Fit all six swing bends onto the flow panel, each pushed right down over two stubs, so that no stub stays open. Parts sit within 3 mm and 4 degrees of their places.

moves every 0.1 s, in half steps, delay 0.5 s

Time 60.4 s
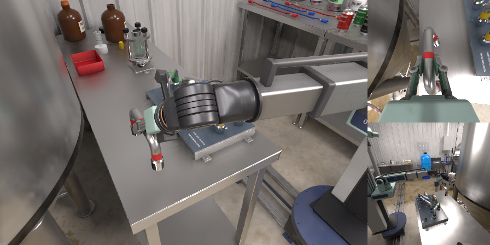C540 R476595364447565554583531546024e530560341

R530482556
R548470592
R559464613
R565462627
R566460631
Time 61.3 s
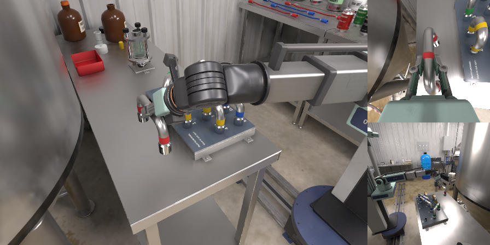C540 R484590380446565554583531546024e538556356

R567460634
R568460632
R568460632
R568462632
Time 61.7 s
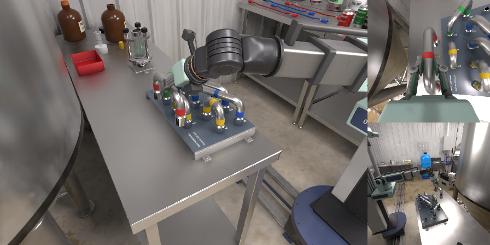C540 R493584399446565554583531546024e549552374

R568470632
R566484628
R556512607
R542540581
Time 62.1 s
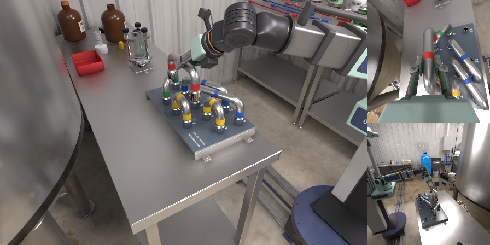C540 R504578420446565554583531546024e560547391

R526566549
R514582526
R507590512
R504592504
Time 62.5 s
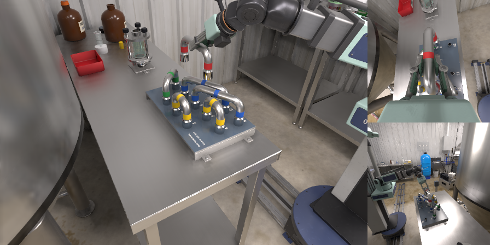C540 R514574440446565554583531546024e569545407

R503586500
R501578499
R501566499
R501554499
